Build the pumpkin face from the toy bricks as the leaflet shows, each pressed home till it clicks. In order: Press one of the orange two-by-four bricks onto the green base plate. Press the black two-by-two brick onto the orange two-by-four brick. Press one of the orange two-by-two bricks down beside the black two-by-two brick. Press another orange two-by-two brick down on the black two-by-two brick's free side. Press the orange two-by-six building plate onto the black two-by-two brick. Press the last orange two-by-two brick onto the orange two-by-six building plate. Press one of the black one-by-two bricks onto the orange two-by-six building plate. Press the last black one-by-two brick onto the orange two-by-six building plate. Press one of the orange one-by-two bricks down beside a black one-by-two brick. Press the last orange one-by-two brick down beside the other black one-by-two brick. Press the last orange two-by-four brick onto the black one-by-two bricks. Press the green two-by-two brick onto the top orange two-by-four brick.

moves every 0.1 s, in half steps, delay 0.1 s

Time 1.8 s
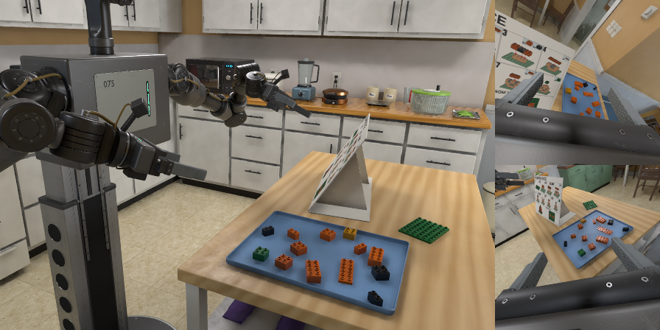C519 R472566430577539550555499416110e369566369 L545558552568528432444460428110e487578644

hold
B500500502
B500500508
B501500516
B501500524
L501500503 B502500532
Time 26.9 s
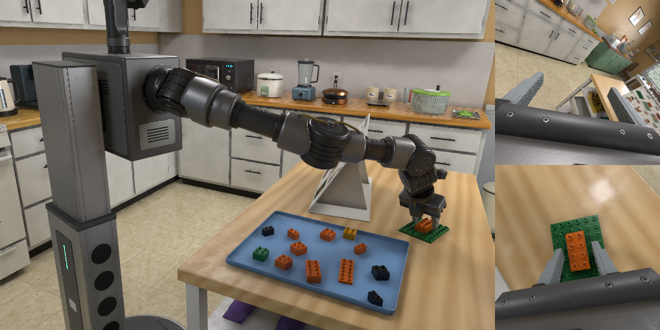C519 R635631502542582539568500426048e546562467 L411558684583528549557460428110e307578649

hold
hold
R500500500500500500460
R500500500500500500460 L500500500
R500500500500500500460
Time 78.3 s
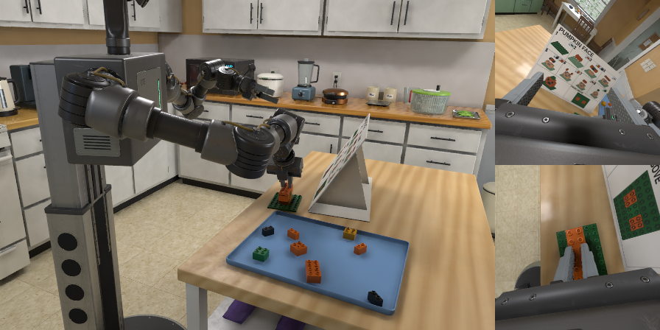C519 R536622549517584552596499470014e503565456 L529558614590527466478460411110e438579675

R501546498
R501548498491498505500
R501550498
hold
hold
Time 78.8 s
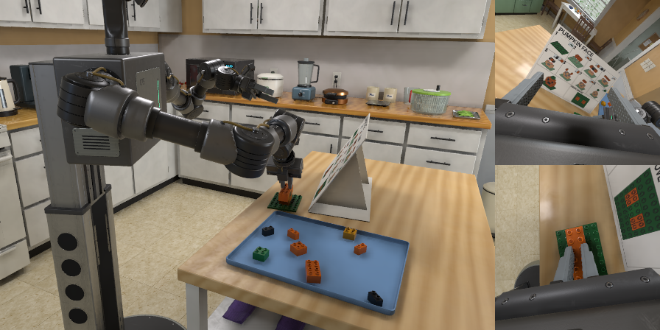C519 R536623549516584552596499471014e503565457 L528558614590527466478460411110e438579674

R500526500496500503500
R500502500499500502500
R502480501502500501500
R501456498500502500504
R499432479500506500500
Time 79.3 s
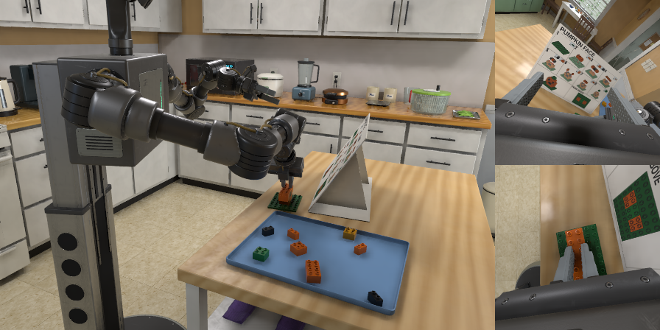C519 R537621549516583553596500471014e503565456 L530559615590528466479460411110e438579675

R497426459500510500514
R501454428500518500500
R503488404500524500507
R505508392499528502500
R503508391500528500507
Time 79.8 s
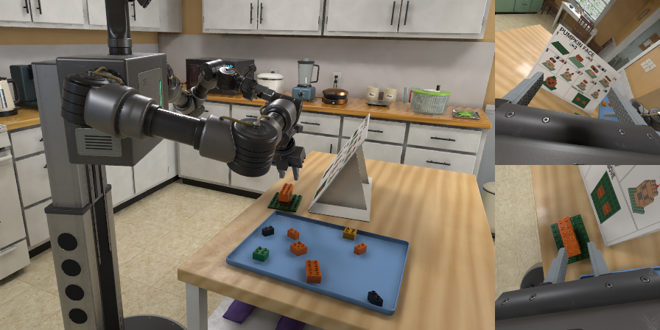C519 R536609532524583550590500457035e503559443 L530558615590528466478460411110e438578675

R500510392500528500500
R500512392500528500504
R502514393500528500500
R502514393500528500500
R502516393500528500500
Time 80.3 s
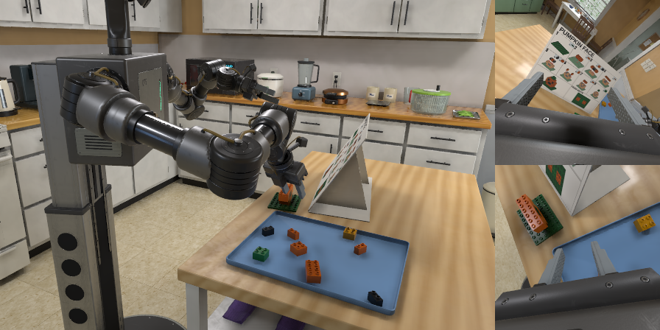C519 R537612504536583542576500435046e494562420 L530558615590528466478460411110e438578675

R502518393500528500500
R501520394500528500500
R502522397500528500503
R501526408500524500500
R501530428500518500500
